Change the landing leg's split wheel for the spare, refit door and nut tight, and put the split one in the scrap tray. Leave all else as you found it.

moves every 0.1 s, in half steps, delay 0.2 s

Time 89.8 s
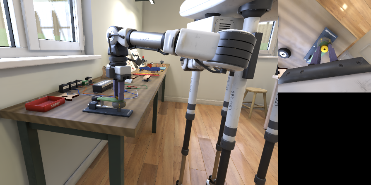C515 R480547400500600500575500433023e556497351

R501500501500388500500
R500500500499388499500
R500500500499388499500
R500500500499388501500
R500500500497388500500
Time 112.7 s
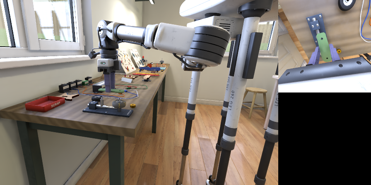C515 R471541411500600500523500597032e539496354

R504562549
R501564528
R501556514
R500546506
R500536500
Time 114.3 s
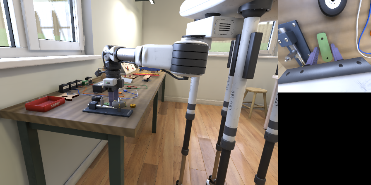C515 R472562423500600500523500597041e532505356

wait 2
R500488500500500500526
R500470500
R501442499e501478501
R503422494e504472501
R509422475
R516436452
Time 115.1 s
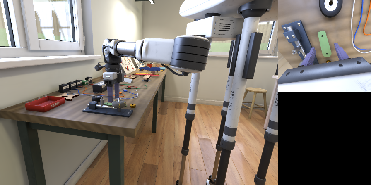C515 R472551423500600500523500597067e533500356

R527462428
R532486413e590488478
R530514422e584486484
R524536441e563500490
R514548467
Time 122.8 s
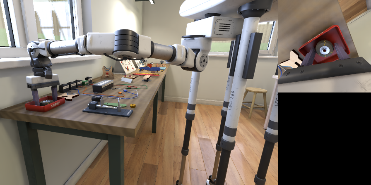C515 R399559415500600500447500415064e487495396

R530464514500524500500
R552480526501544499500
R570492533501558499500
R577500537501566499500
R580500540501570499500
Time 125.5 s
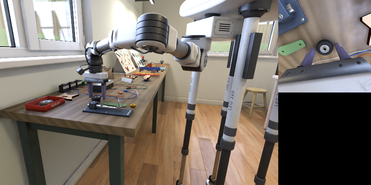C515 R448560439500600500408500539067e508488373

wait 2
R500500500500500500460
R500500500500500500460
R500500500500500500460
hold
R500500500500500500460
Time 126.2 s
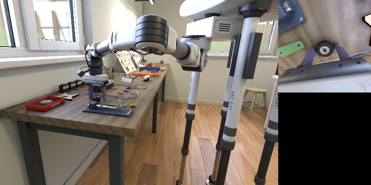C515 R448561439500600500408500539065e508489373

R500500500500500500490
R500500500500500500490
R500500500500500500490
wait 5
R500488500
R500472500
R500448500
R503430497500506500500
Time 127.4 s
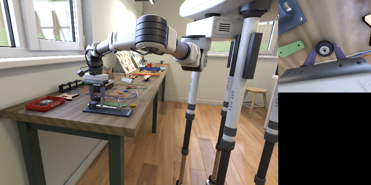C515 R448560439500600500408500539054e509487373

R513428485500522500500
R527438467501540499500e537488477
R540458450500556497500e552504461
R551478438500566497500
R556492432500570500500
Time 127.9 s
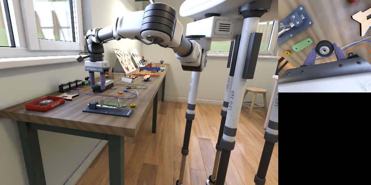C515 R452543434500600501418500557054e517483368

R557500431501570499500
R559502432501570499500
R557500433501572499500
R556500432499572499500
R553500435499568499500
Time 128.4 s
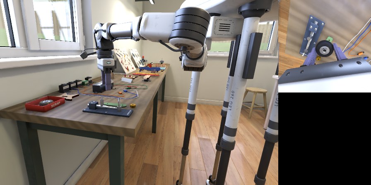C515 R467542416500600501469499595054e538489356

R547502445501558499500
R537506456501546499500e554532484
R524510470499526499500
R511510485
R504506496
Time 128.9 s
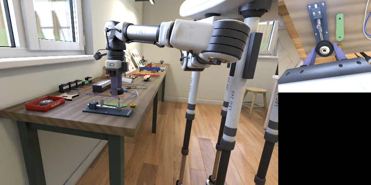C515 R480542401500600500521500598054e554496351

R501502499
hold
hold
R500508500
R503516500
R503520500
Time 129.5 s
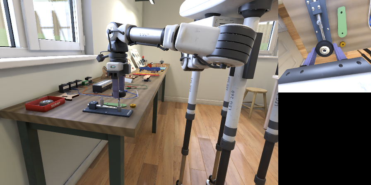C515 R480544400500600499523500597054e555497351

R500522500
R497522500
R500522500
R501524499
R500524500
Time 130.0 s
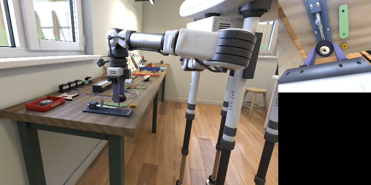C515 R481549400500600500523500597054e555500351

R501520501
R501514501500502500500
R501508499
hold
hold
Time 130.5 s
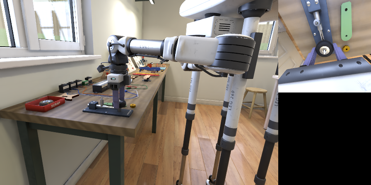C515 R481554400500600500523500597054e556502350

R500504500501500499510
hold
hold
hold
hold
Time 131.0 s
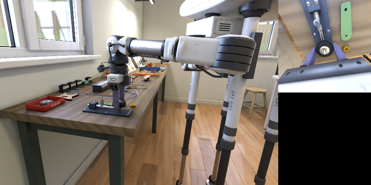C515 R481554400500600500523500597054e556502350

hold
hold
hold
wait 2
R500488500
R500472500500500500486
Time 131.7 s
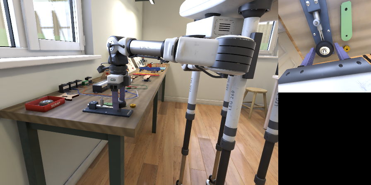C515 R481555400500600500523500597064e556502350

R500454500
R499444501
R494452516
R486468536
R476488562
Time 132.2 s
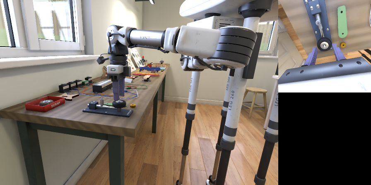C515 R480543401500600500523500597050e554496351

R469506579
R470528581e420504520
R475546569e429518519
R483554546
R491552525499500501500
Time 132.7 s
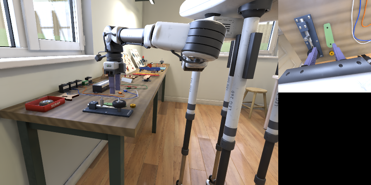C515 R473547420501600500523500597050e536495356

R496540510
R500526503
R500512500
hold
hold
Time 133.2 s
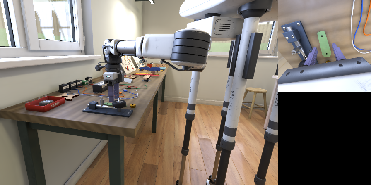C515 R472556423500600500523500597050e532499356

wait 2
R500506500500498500494
R501514499
R501522499
R501524499
R500520500
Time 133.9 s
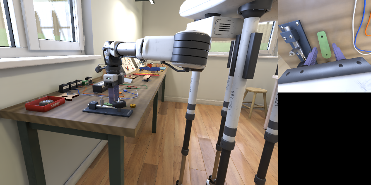C515 R472559423500600500522500597044e532500356

R500514500
hold
hold
R500500500500500500460
R500500500500500500460
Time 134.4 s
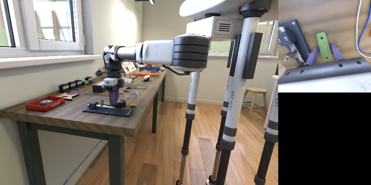C515 R472562423500600500522500597044e532502356

R500500500500500500460
hold
R500500500500500500490
R500500500500500500490
R500500500500500500490
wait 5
R500486500
R500470500
R500444500
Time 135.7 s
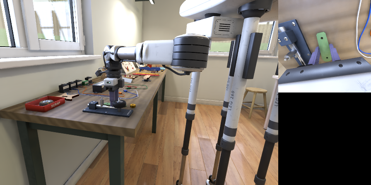C515 R472562423500600500522500597032e532501356

R500426497
R498426487
R496438472501500499500
R494460446
R495482425
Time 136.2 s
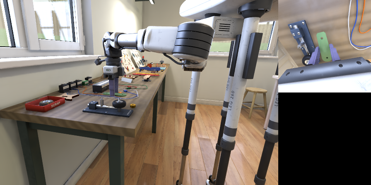C515 R472546421500600500523500597032e535493356

R495496425e540516485
R497504438
R496510459
R499512477
hold
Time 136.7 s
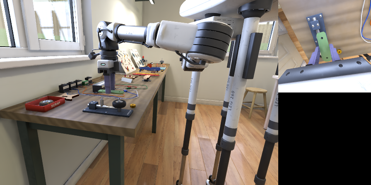C515 R471542404500600501522499597032e545496353

hold
hold
R500508500500502500500
R501516499
R501520499
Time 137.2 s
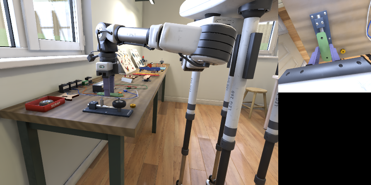C515 R471544402500600500523500597032e545496353

R501520501
R500520500
R500516500
R500508500
hold
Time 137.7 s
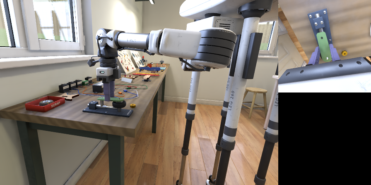C515 R471549402500600500523500597032e545499352

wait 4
R500508500
R500510500
hold
R500510503
R502510504
hold
R503510506
hold
R501508501
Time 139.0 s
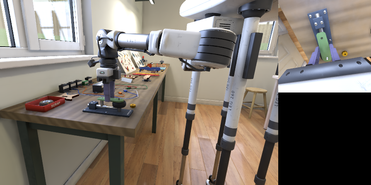C515 R471549402500600500523500597032e545498352

R500506500
hold
hold
R500506500500500500510
hold
hold
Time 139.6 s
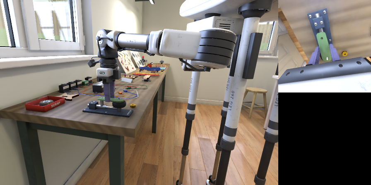C515 R471549402500600500523500597032e545499352

hold
R500500500
hold
hold
hold
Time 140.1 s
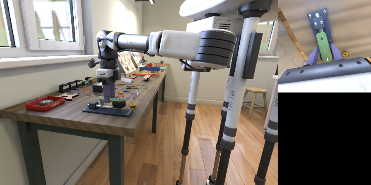C515 R471550402500600500523500597042e545499352

R500484500
R501470501500498500500
R510462507500492500500
R523464516500486500500
R550478531500470500500
R573494547500456500500
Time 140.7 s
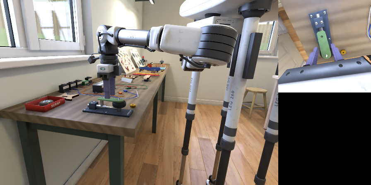C515 R472543403500600500520500598042e547495353

R583516554500448500500
R578536551500448500500
R557552535500452500500
R534556520500462500500e510518495
R516546509501478499500e501520496
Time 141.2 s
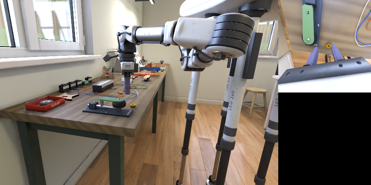C515 R491547416500600500478500598042e556491352

R504530504501492499500
R500514500500498500500
hold
hold
hold
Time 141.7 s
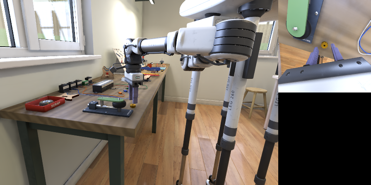C515 R494556417500600500464500593042e556494351

hold
R500514500500500500494
R499528499
R499530499
R500522500
R501512501
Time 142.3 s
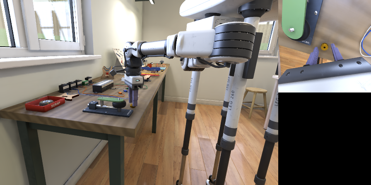C515 R494560417500600500464500593036e555496351

hold
hold
R499500499500500500464
hold
R500500500
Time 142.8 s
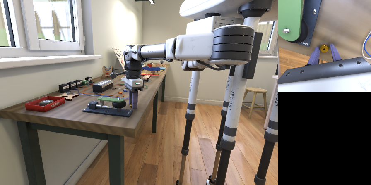C515 R494562417500600500464500593024e555497351

hold
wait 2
R500490500
R500478500
R500470500
R500468500
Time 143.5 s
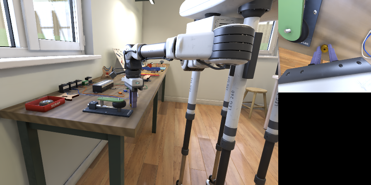C515 R494559417500600500464500593023e555496351

R500466500
R499466499500496500500
R497466497500478500500
R496468496500456500500
R494470492500438500500
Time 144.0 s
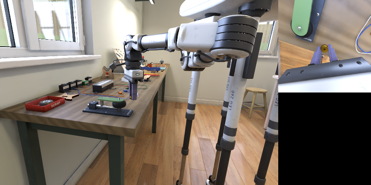C515 R494550417500600500458500591023e557491352

R491472486500426500500
R486476482500420500500e510466509
R483480480500418500500e509468511
R480486477499420501500e508472510
R480490474497420500500e500500500
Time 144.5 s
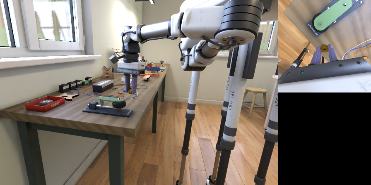C515 R491543413500600501410500544023e559481354

R479494473500420500500e496508499
R479498473500420500500e502488504
R480498474499420501500e502472510
R480498474499420501500
R479502473499430501500
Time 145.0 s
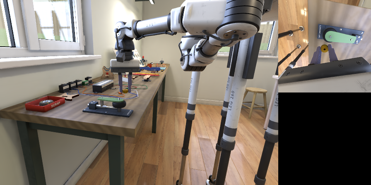C515 R485542406500600500404500471023e560478355

R482506473500444500500
R485508478500468500500
R491510486500488500500
R494508495
hold
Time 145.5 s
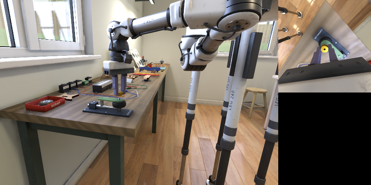C515 R481543400500600500424500435023e559475357

hold
hold
R500506500
R500512500
R501512501
R501510501
